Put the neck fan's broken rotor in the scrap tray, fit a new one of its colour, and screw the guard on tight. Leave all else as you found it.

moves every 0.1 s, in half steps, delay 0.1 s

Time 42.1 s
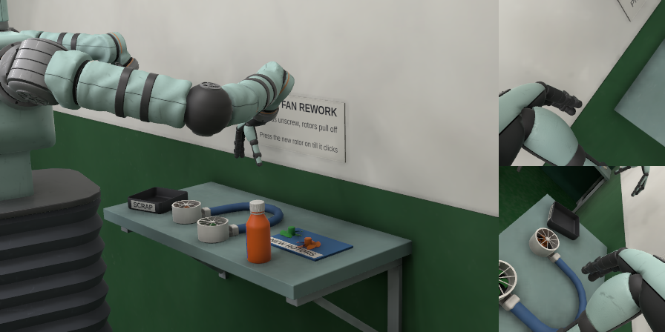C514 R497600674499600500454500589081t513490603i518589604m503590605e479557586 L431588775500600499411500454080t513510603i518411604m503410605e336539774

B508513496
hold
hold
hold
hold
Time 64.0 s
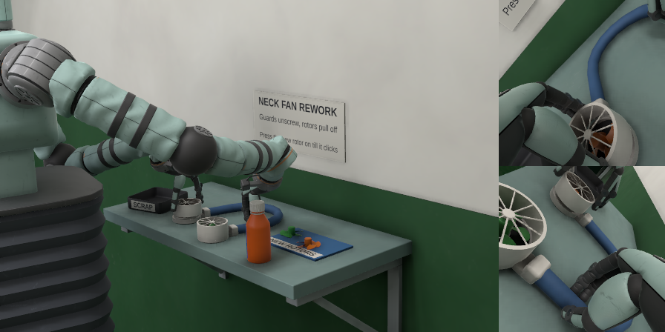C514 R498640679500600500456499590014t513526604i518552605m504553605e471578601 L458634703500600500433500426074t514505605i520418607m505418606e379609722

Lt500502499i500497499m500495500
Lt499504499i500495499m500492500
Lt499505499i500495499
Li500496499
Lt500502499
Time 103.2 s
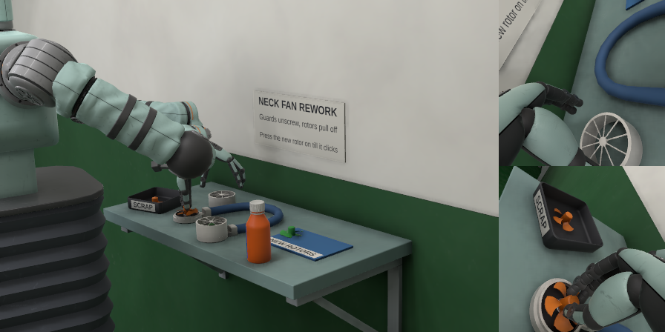C514 R457635704500600500491500600007t512529604i520548605m506549605e468582609 L478631733500600500401500512080t512510603i520411604m505411605e386581761

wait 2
R498502499
R498504499
R500510497t504515495
R500516497
R500520497
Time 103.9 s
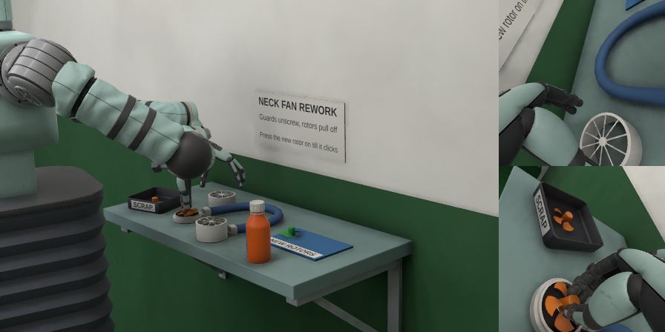C514 R457635704500600500491500600007t512528604i520548605m506548605e468582609 L478631733500600500401500512080t512510603i520411604m505411605e386581761

R500524497t502515495i499494498
R500524497
R500520497
R500514497
R500506497
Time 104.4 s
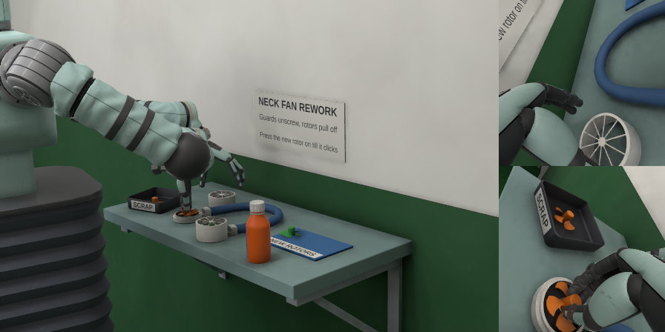C514 R457636704500600501491499600007t511528604i520547605m506548604e468582609 L478631732500600501401500512080t512510603i520411604m505411605e386581761

R500500497
R500494497
R498494499
R498494499
hold
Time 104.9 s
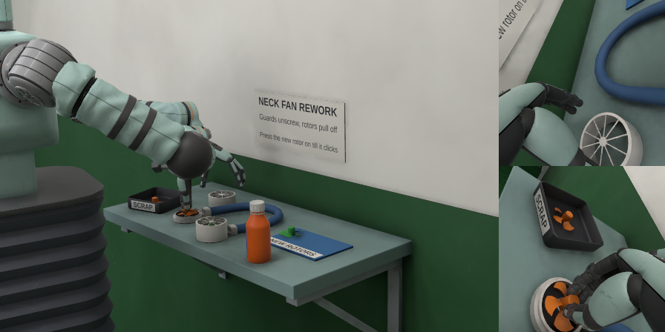C514 R457635704500600500491500600007t512529604i520548605m506549605e468582609 L478631733500600500401500512080t512510603i520411604m505411605e386581761

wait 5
Rm499493496
hold
hold
Rt501513495m500493497
Rt501506498i499497499m500497499
Rt501500500i500501500m500501500
Rt500499500
R498496499t500499500i500502500m500502500
R498484499t500498500i500502500m500502500
R501474496t500497500i500503500m500503500
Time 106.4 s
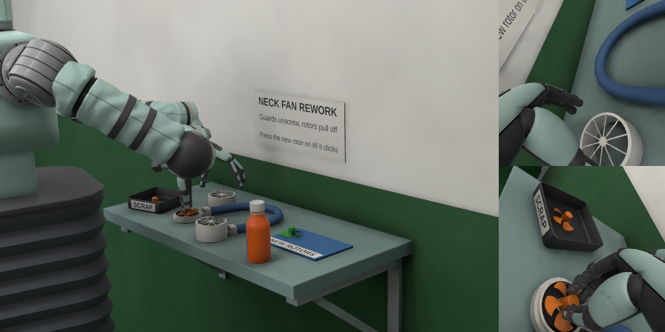C514 R457635704500600500491500600011t512527605i520550605m505550605e468582609 L478631733500600500401500512080t512510603i520411604m505411605e386581761

R512472489500496500500t500492500i500509500m500509500
R529474479500492500500t501489500i500513500m500512500
R550482467500488500500m500510500
R568492455500482500500m500506500
R578498447500480500500e510482465
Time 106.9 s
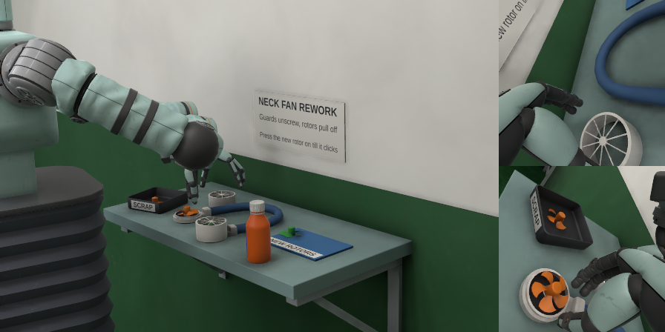C514 R464629700500600500485500599033t513517605i520562605m505562605e472576605 L478631733500600500401500512080t512510603i520411604m505411605e386581761

R581500447500480500500
R581500447500480500500t500499500
R578500447500480500500
R573502451500480500500
R563502459500482500500
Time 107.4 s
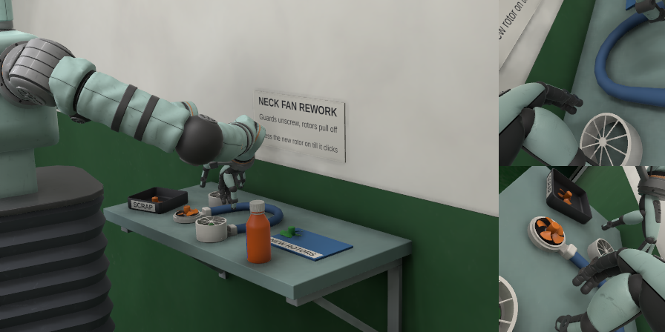C514 R487630686500600500466500594037t513514605i520564605m505564605e474572597 L478631733500600500401500512080t512510603i520411604m505411605e386581761

R542502471501488498500
R523502484500494497500
R507500493
R500498497
hold
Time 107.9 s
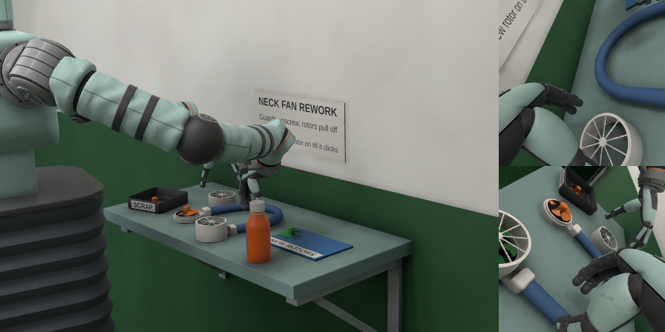C514 R497631679500600501457499590038t513514605i520564605m505564605e474572597 L478631733500600500401500512080t512510603i520411604m505411605e386581761

hold
hold
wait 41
R497502498 L497502500
R497510498 L497508500
R497520498500502500500 L498516499
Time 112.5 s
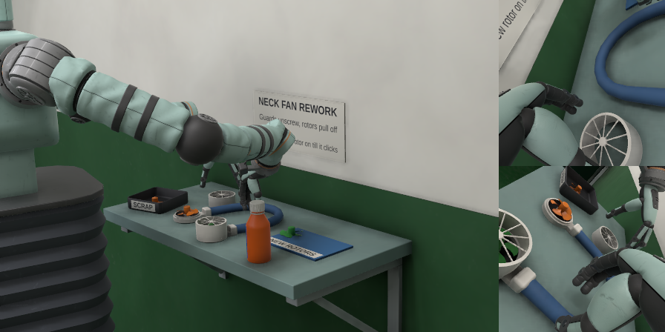C514 R497631679500600500457500590038t513514605i520564605m505564605e474572597 L478631733500600500401500512080t512510603i520411604m505411605e386581761

R497528498 L498524499
R498528499 L497524500
R498524499 L497520500
R497516500 L498512499
R498506499 L498506499
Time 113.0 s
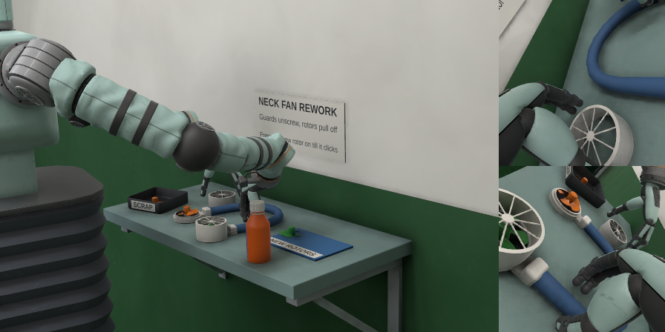C514 R497639679500600500458500591038t513514605i520564605m505564605e472576599 L478638733500600500401500512080t512510603i520411604m505411605e386583759

hold
hold
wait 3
Rt500503500i500498500m500498500 Lt500493501i500505501m500503500
Rt500505500i500495500m500495500 Lt500490501i500508501m500506500
Rt500505500i500495500 Li500508501
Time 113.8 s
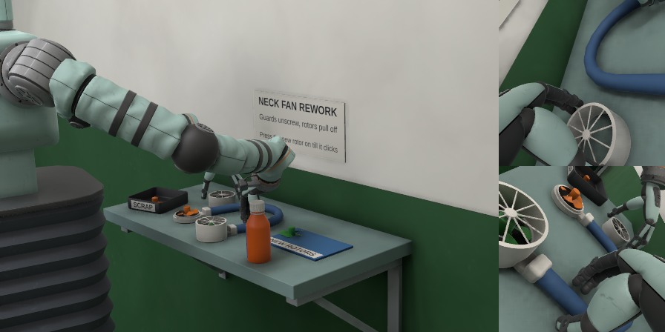C514 R497640679500600500458500591035t513515605i520563605m505563605e472577599 L478639733500600500401500512080t512507604i520414605m505412605e386584759

Rt500505500i500495500m500495500 Lt500493500i500506500m500506500
Rt500504500i500495500m500495500 Lt500493500i500505500m500506500
Rt500504500i500495500m500495500 Lt500498500i501500500m500506500
Rt500504500i500495500m500495500 Lm500506500
Rt500505500i500494500m500495500 Lt500491501i500505501m500503501
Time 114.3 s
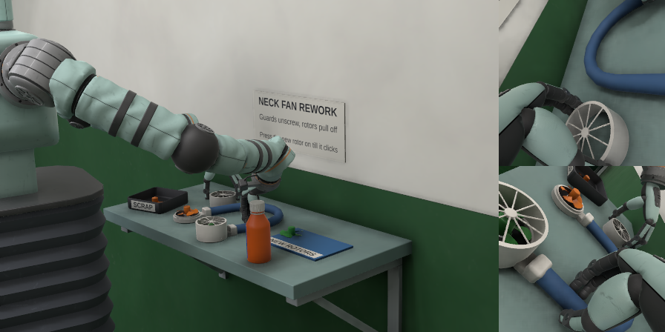C514 R497640679500600500458500591020t513523605i520555606m505555605e472577599 L478639733500600500401500512067t513500604i520419605m505420605e386584759

Ri500499500m501500500 Lt501481500i499509501m500506500
Rt500504499i499498499m500499499 Lt501474498i499512500m500510499
Rt501512496i499495498m500496498 Lt501476498m500511499
Rt502518493i498490496m499491496
Rt502519493i498489496m499491496 Li499513501
Rm499490496 L496494499
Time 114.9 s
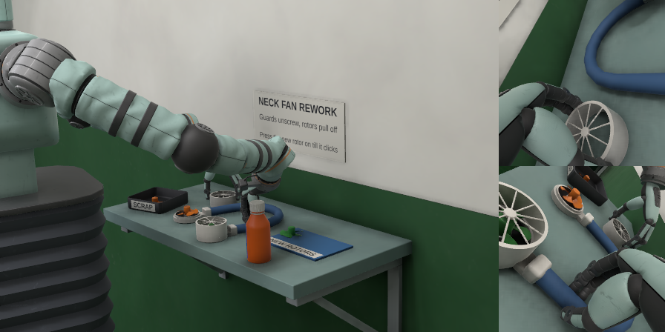C514 R497640679500600500458500591016t513525604i520553605m506553605e472577599 L478639733500600500401500512064t513497604i521420605m505420605e386584759

Ri499489497 L496488499
Rm500491497 L498476499
L498466496500498500500
L491462489500490500500
L482462477500478500500
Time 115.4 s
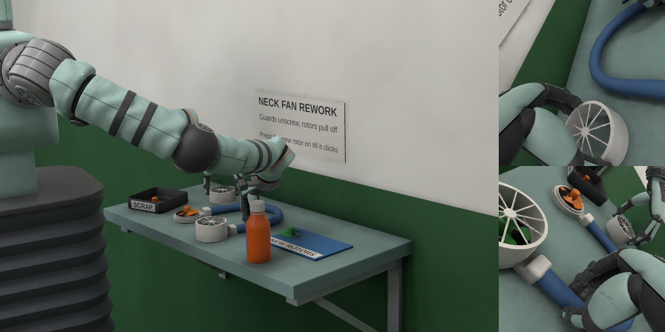C514 R497640679500600500458500591015t513525604i520552605m505552605e472577599 L478633732500600500401500510063t512497604i521421605m505420605e385582761

L470470459500462500500
L459482444500450500500
L455490439500442500500
L453492435500438500500
L454492433500438500500
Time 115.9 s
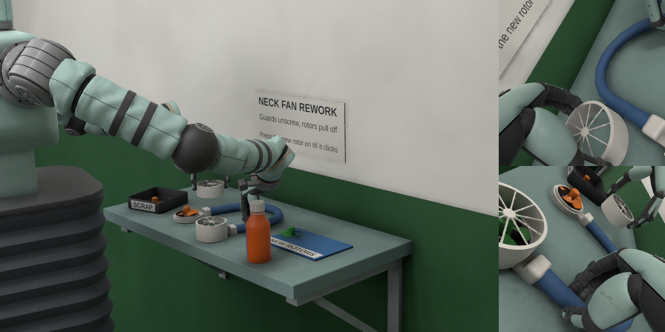C514 R497640679500600500458500591015t513525604i520552605m506552605e472577599 L469628721500600500404500473063t512497604i521421605m505420605e383590755

L455494435502438501500
L459498444502446501500
L468502455502460501500
L478506472502476501500
R497498500 L489506488502488501500
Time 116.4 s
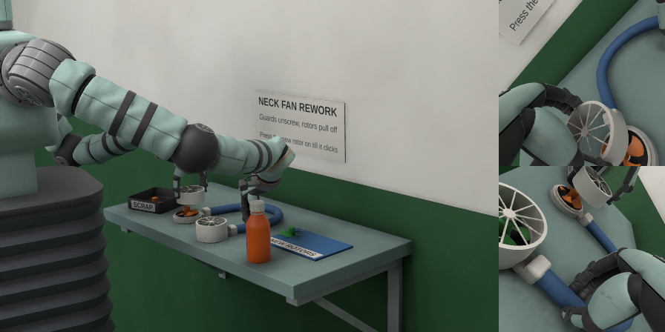C514 R497640678500600500458500591015t513525604i520552605m506553605e472577600 L459628706500600500429500429063t512497604i521421605m505420605e382606730

hold
L497500500
hold
hold
L497502498
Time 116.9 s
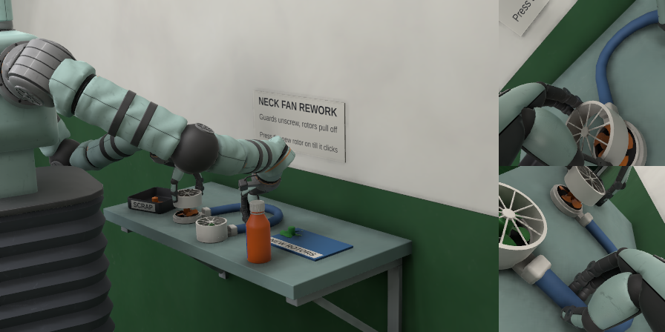C514 R497640679500600500458500591015t513525604i520552605m506553605e472577600 L458629704500600501433500426063t512497604i521421605m505420605e382607726

L493506495
L493512495
L495518497e501496513
L497518498
L498514499
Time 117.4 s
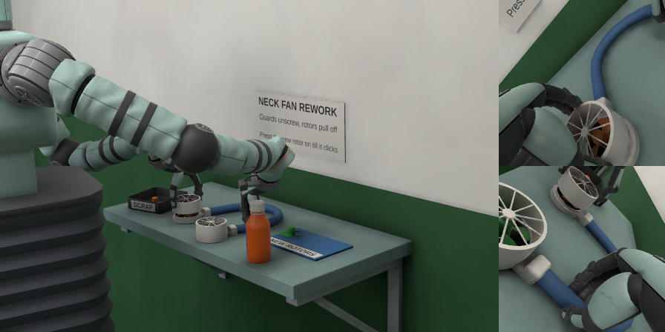C514 R497640678500600500458500591015t513525604i520552605m506553605e472577600 L457633703500600501433500426063t512497604i521421605m505420605e381607727

L497508500
L497504500498500499500
hold
hold
L497498500500516500500
